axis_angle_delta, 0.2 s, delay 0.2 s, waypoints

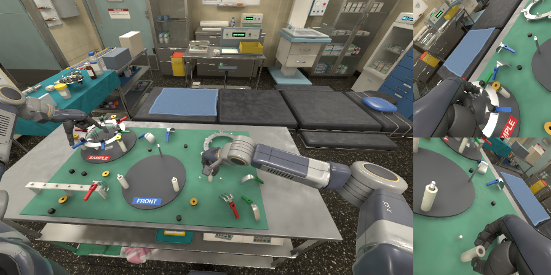R 489 10 74, -1 0 -100, 76 65 -1, 18, tips 15 30 125, 24 62 126, 7 63 126, -10 41 66, -22 39 59. L 562 522 179, 0 0 -100, -88 48 0, 72, tips 15 12 123, 15 -105 124, 6 -44 74, -10 -40 66, -21 -38 60. Base. Camera 117 6 606, 73 4 -68, 6 -100 0

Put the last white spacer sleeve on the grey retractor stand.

right position: -0.1 0.0 -0.8; rotation: 0.25 -0.97 0.01 0.6; gripper: 1.6; thumb: 0.0 0.0 0.0; index: 0.0 0.0 -0.1; middle: -0.1 -0.2 -0.1; ring: 0.0 0.0 0.1; little: 0.0 0.0 0.0
left position: 0.0 0.0 -0.1; gripper: 7.1; thumb: 0.0 0.0 0.0; index: 0.1 0.0 0.0; middle: 0.0 0.0 0.0; ring: 0.0 0.0 0.1; little: 0.0 0.0 0.0
base: 0.1 0.0 0.0
